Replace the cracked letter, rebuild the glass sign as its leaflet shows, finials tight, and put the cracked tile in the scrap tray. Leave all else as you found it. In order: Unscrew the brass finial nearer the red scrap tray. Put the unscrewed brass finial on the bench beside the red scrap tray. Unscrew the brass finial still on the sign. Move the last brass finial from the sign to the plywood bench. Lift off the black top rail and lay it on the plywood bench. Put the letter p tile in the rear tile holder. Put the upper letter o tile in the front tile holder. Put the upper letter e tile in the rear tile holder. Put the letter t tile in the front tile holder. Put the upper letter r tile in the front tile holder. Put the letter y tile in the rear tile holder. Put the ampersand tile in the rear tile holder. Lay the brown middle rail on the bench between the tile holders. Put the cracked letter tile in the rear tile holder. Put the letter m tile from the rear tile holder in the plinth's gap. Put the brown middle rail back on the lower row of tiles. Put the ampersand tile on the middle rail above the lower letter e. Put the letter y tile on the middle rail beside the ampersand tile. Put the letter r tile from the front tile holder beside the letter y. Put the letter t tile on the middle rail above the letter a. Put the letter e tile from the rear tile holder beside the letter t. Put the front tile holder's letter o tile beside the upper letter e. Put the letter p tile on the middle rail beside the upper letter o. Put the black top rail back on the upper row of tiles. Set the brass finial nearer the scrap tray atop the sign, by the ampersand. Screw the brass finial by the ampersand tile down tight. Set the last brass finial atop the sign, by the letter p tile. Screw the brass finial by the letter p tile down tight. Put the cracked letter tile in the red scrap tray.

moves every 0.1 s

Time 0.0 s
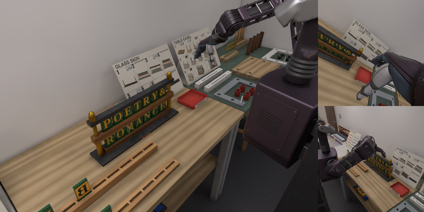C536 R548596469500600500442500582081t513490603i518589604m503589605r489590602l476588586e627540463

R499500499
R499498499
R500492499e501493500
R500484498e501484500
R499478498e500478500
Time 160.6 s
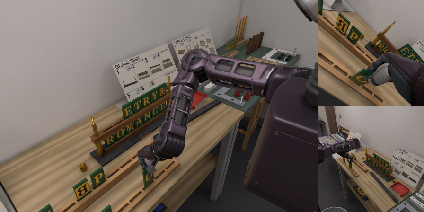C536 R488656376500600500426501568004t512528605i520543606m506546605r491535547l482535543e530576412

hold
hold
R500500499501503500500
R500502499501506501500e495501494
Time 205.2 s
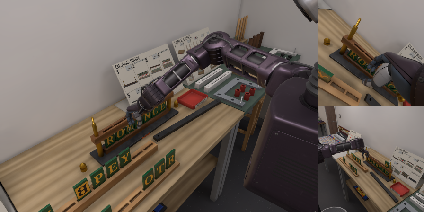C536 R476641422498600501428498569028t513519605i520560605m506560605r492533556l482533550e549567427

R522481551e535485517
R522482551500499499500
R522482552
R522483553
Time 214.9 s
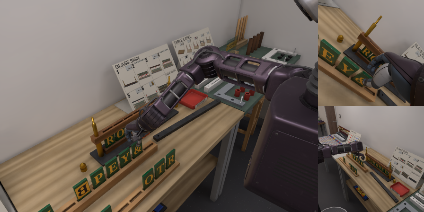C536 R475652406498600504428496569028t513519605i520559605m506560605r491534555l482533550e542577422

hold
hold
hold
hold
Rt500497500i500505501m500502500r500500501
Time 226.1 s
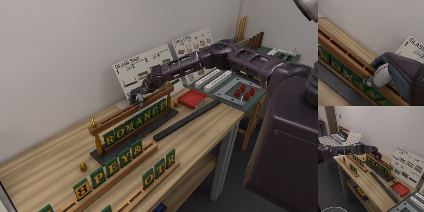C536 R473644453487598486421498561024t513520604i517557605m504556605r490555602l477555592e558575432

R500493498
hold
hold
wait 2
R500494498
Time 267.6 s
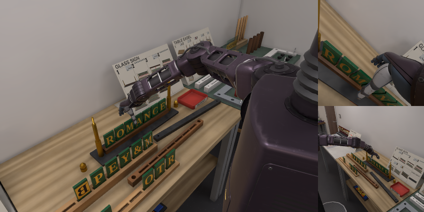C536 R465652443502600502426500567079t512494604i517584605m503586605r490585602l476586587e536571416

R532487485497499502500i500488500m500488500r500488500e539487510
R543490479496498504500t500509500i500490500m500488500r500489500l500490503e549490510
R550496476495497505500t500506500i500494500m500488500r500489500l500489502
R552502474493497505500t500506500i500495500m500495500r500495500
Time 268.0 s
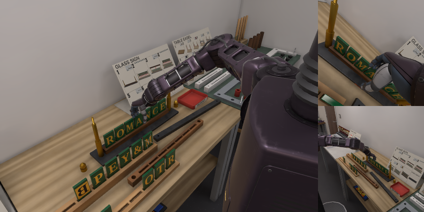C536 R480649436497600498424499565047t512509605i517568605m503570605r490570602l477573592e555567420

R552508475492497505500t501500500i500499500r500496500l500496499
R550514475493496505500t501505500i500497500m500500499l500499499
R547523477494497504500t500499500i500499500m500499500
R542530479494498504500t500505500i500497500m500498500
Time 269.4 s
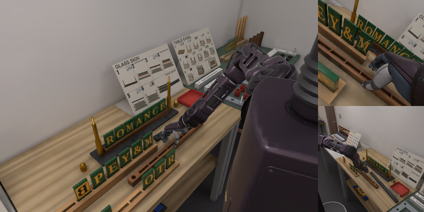C536 R510670422488598483420501560040t513513605i517566605m503566605r490566602l477568591e574574417

hold
R499499500
hold
R499499499
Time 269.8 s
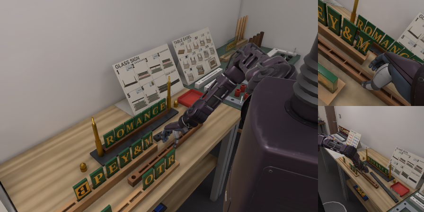C536 R510670422488598483420501560040t513513605i517566605m503566605r490566602l477568591e574574417

hold
R499500499
R500503499
R500509499500499501500
R500513499
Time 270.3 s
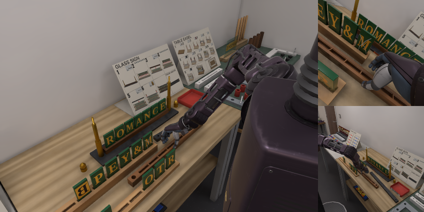C536 R510673422487598483420500559040t513513605i517566605m503566605r490566602l477568591e573575417

R500514499
R500513500
R500514499
R500510499
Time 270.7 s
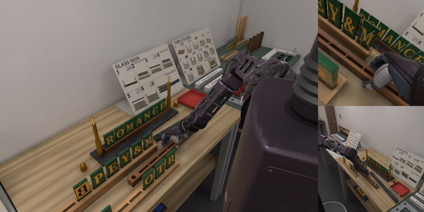C536 R510679422487598483420500559040t513513605i517566605m503566605r490566602l477568591e571580416

hold
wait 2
Rt500505500i500495500m500495500r500495500l500494500
hold
Rt500505500i500495500m500495500r500495500l500494500
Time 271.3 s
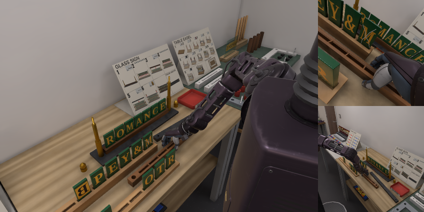C536 R510679422487598483420500559034t513516605i517562605m503562605r490563603l477564591e571581416

Rt500505500i500495500m500495500r500494500l500495500
Rt500505500i500495500m500495500r500494500l500495500
Rt500499500i500495500m500495500r500494500l500495500
Ri501500500r500494500l500495500
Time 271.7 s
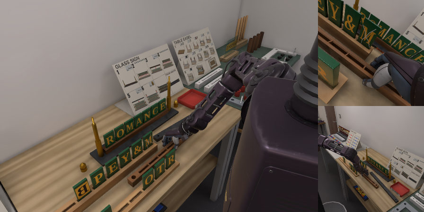C536 R510679422487598483420500560027t513518605i517558606m503557606r490556603l477558591e571580416

R499500499t501517496i500492498m500496499l500496500
Rt504539484i499483494m500492497r500495498
Rt507552468i499473488m501487494r500492497
Rt508550467i499472487m501486493r501491496
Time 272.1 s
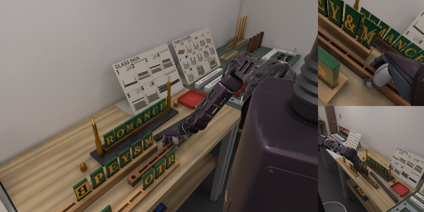C536 R510679422487598483420500559024t513520604i517557605m503556606r489555603l477554592e571581416

Rt509550467i500470486m501484493l500497500
hold
Rt507549467
Rr500491497
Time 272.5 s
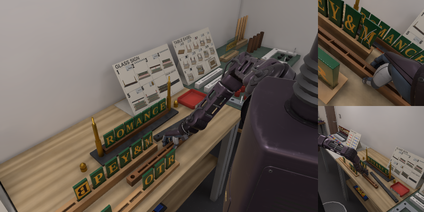C536 R510679422487598483419500559023t515521605i517557605m504556605r490554602l477553592e571581416

Rl501499499
Rt506549467
hold
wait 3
R500491499e499491502
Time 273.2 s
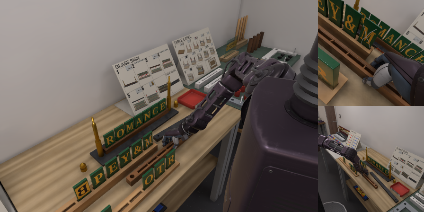C536 R510679422487598483419500559023t514521604i517557605m504556605r489554602l477553591e571581416

R500483499
R499479499t507548467
R500478499t505548467
R500477499t503548468
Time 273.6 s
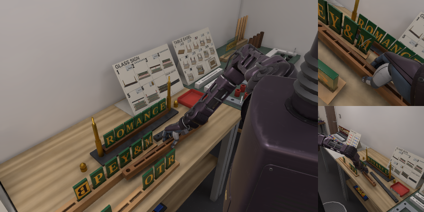C536 R510671422487598483420500559023t517522604i517558605m504556605r489553602l478552591e572575417

R500476499t502548468r501494498
R501470498t501548468
R502463497t500548467
R498453499501500500500
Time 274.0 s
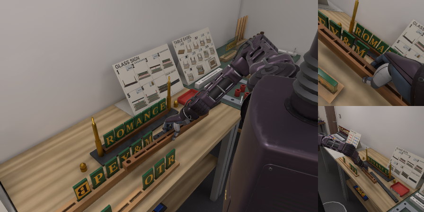C536 R511658422487598483420500560023t514521604i517558605m504556606r489554602l478553591e579567417

R493447504
R485446510t506547468
R479450515
R472454521499499500500t506548468
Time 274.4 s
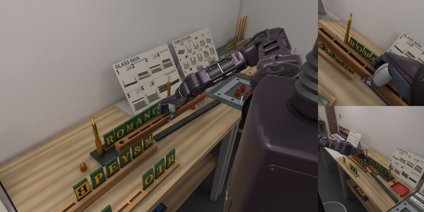C536 R504637427487598484420499560023t515522604i517558605m504556606r489554602l478553591e587561415

R467459525
R463465528t503547468
R461469530500499500500t502548468
R459474532
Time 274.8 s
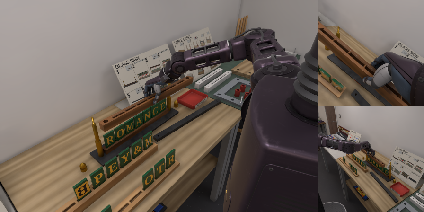C536 R489623439488598483419500559023t515521604i517558605m504556606r489554602l478553591e578562418

R459478532
R463485529501500501500e461502506
R468491525e462500504
R477497518
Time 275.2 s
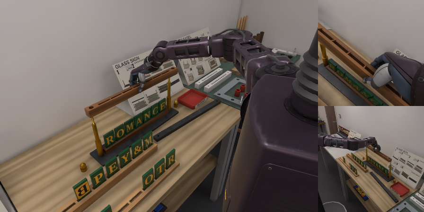C536 R474618451487598482419500558023t514521604i517558605m504556606r489554602l477553591e562563420

R487501510
R495502504
hold
hold
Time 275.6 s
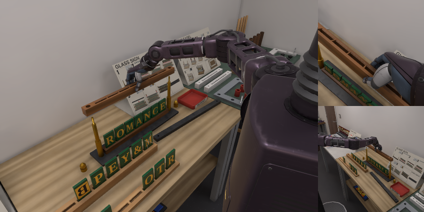C536 R472619453487598483419499558023t514521604i517558605m504556606r489554602l477553591e557564420

hold
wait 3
R502498498
hold
hold
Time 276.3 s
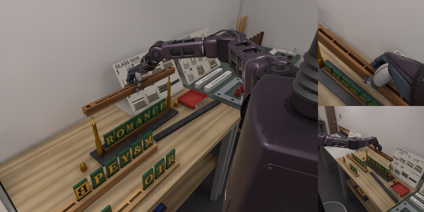C536 R472619453487598483419499559023t514521604i517558605m504556606r489554602l477553591e558564420

hold
R501505498501498500500
R501510497501497501500
R501508498
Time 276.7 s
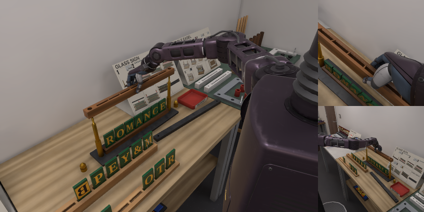C536 R473622453487598484418498557023t514521604i517558605m504556606r489554602l477553591e558564420

hold
hold
hold
hold
R501499498501500500500
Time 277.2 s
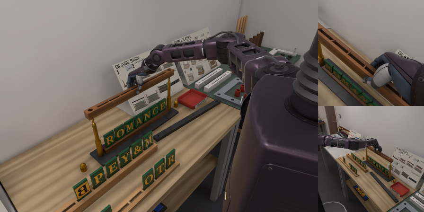C536 R473623453486598484417498556023t514521604i517558605m504556606r489554602l477553591e558565420

R501500498
R501504498
R501508498
R500511498
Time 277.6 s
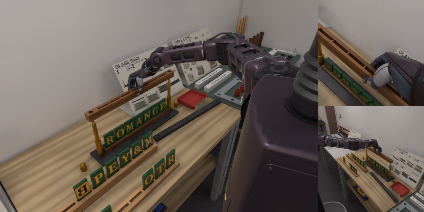C536 R473625453487598484417498556023t514521604i517558605m504556606r489554602l477553591e557566420

R500512498
R500511498
R501511498
R501511498
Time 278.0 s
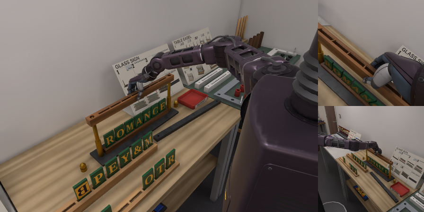C536 R473631453486598484417498556023t514521604i517558605m504556606r489554602l477553591e556568420

R501510498
R500507498
hold
hold
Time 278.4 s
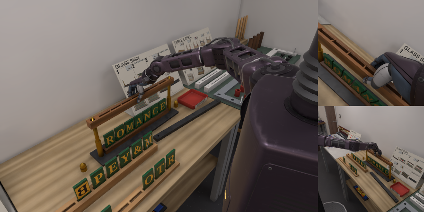C536 R473634453486598484417498556023t514521604i517558605m504556606r489554602l477553591e555569419

hold
hold
R500500498501500500500
R500502497
R500502497
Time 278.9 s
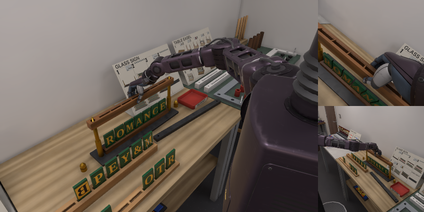C536 R473635452487598485417497556023t514521604i517558605m504556606r489554602l477553591e555569419

hold
hold
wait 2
R500503498
R500508498
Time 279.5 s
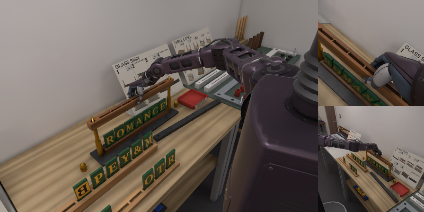C536 R473636452486598485417497556023t514521604i517558605m504556606r489554602l477553591e555570419

hold
R500501498
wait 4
R500503498
R500508498
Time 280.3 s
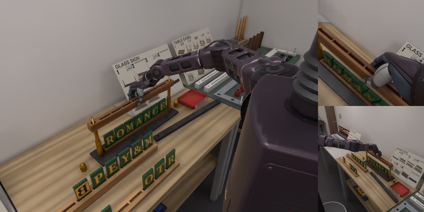C536 R473638453486598485417497556023t514521604i517558605m504556606r489554602l477553591e554571419

hold
R500501498
hold
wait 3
R501503498
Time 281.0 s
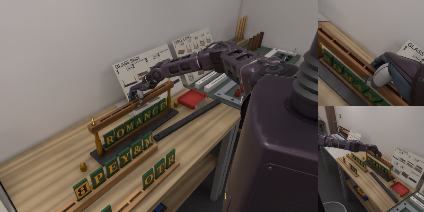C536 R473640453486598485417497556023t514521604i517558605m504556606r489554602l477553591e553572419

R501507498
R500506498
hold
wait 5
R500498497
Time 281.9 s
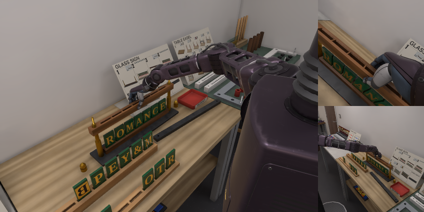C536 R473642453486598485417497556023t514521604i517558605m504556606r489554602l477553591e553573419

hold
hold
R500502497
R500506497
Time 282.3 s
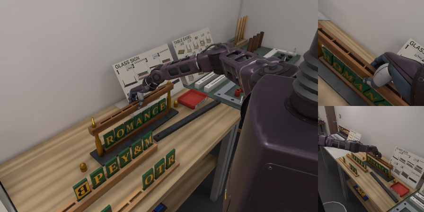C536 R473643453486598485418497556023t514521604i517558605m504556606r489555602l477553591e553573419

R500506497
hold
hold
hold
hold
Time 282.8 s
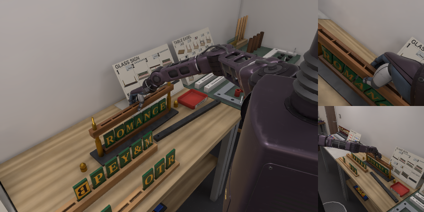C536 R473645453487598485417497556023t514521604i517558605m504556606r489555602l477553591e552574418

R500502498
R500505498499500501500
R500504498
R500501497
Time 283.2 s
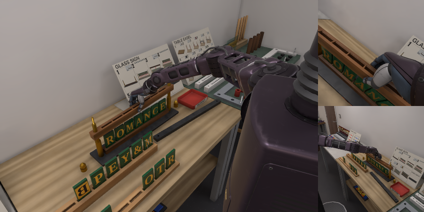C536 R473646453486598484418497556023t514521604i517558605m504556606r489554602l478553591e551575418

hold
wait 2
R500501498
R501503498499500501500
hold
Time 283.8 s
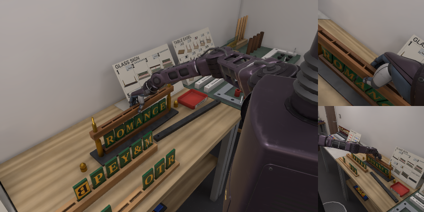C536 R473647453485598484418497556023t514521604i517558605m504556606r489554602l478553591e551576418

hold
hold
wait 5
R501499498
hold
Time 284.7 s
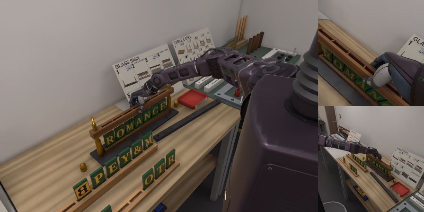C536 R473648453485597483418497557023t514521604i517558605m504556606r489555602l477553591e551576418

hold
hold
R500502498501500499500
R500506497
R500505497501500499500
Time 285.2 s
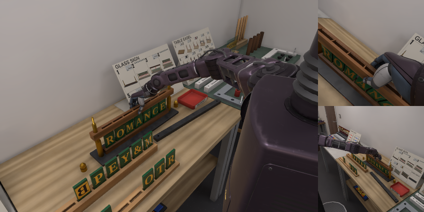C536 R473650452486598484418497557023t514522604i517558605m504556606r489555602l477553591e551577418

hold
hold
hold
hold
R501502498
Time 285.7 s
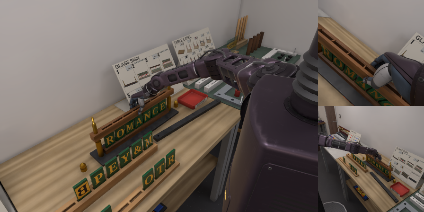C536 R473650452486598484418497557023t514521604i517558605m504556606r489555602l477553591e550577417

R501506498500500501500
R501505498
hold
R501499498
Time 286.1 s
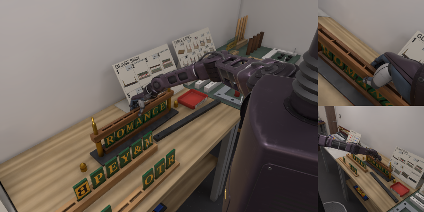C536 R473652452485598484418497557023t514521604i517558605m504556606r489555602l477553591e550579417

hold
hold
R501501498
R501503498
R500504498
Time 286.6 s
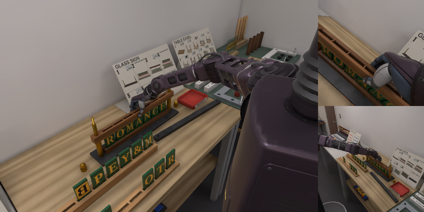C536 R473654453485598484418497557023t514521604i517558605m504556606r489555602l477553591e549580417

R500503498
R501501498
R501500498
hold
hold
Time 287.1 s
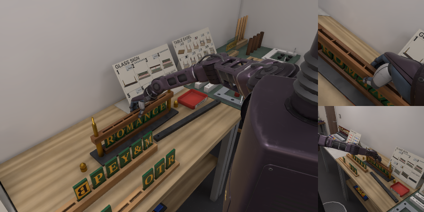C536 R473654452485598484418497557023t514521604i517558605m504556606r489555602l477553591e549581416

Rt503528489i500483495m500491497r500496499l500499500
Rt500499500i500499500m500499500r500499500l500499500
Rt500498500i500502500m500502500r500502500l500502500
Rt499497500i500504500m500504500r500504500l500504500
Rt499491499i500510499m500510499r501508500l500512500
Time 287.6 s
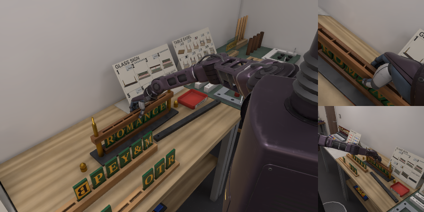C536 R473655452485598484418497557030t514518604i517561606m503560606r489558603l477556591e549581416

Rt499490499i501511499m500511499r500511499l500511500
Rt499494500i501505500m500505500r500508499l500509500
Rt499500501i501499500r500504500
Ri500496500m500498500
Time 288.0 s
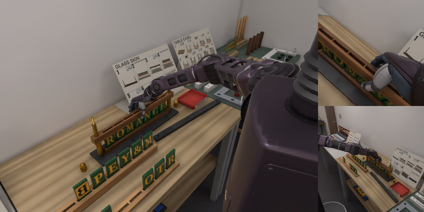C536 R473655452485598484418497557043t513511604i518568605m503567606r489567602l478567591e549581416

Rl499501500
hold
Rt500501500
R500493498
R500484498
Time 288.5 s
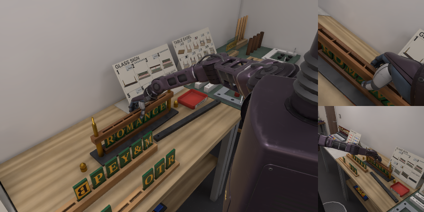C536 R473654452485598484418497557041t513513605i517566605m503566605r490567603l477567591e549580416

R501480499e505485505
R501482499
R501488498
hold
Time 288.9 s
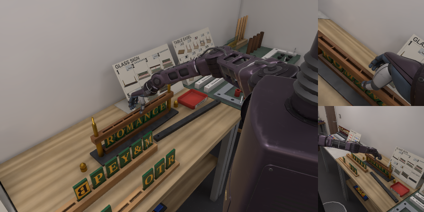C536 R473647453485598484418497557040t513513605i517566605m503566605r490567603l477567591e551575418

R500498498
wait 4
R500499498
R499499498
hold
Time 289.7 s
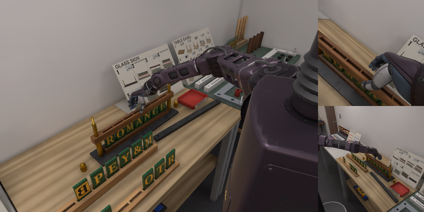C536 R473647452485598484418497557040t513513605i517566605m503566605r490567603l477567591e551575418

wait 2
Rt500499500i500501501
Rt500495501i501507502m500504501r500495498l500499500
Rt500486501i502515501m501511501r500480489l502488498
Rt500481499i502519499m501519500r501470473l505472487
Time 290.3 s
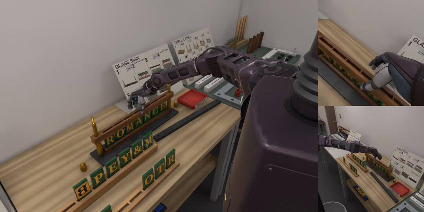C536 R473647452485598484418497557059t513504606i519577607m504573606r489553596l478560590e551575418

Rt500482497i502516497m502519499r502473462l505468470
Rm501513499r501487465l503478464
hold
Rl500500488
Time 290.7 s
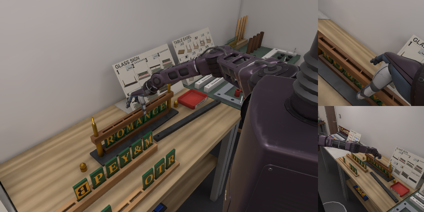C536 R473647452485598484418497557081t513490603i520586605m505589605r491534557l482532554e551575418

Rr501500498l500500496
Rl500501498
R500498496t500512502i500495500m500493500l501500498
R500493487501500499500t500518502i500490500m500488500
R501488476502501498500t500516501m500488500
